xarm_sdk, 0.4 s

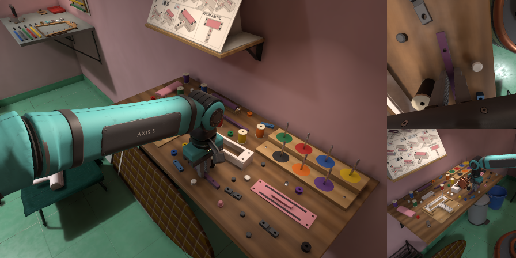R 558 25 19, 0 0 -100, -100 6 0, 11. Camera 214 -334 588, 51 59 -63, 74 -67 -3
arm.set_servo_cartesian([557.7, 25.2, 18.8, -179.9, -0.1, -93.4])
arm.set_gripper_position(83)

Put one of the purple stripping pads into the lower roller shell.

arm.set_servo_cartesian([560.0, 54.7, 53.4, -180.0, -0.1, -93.9])
arm.set_gripper_position(63)
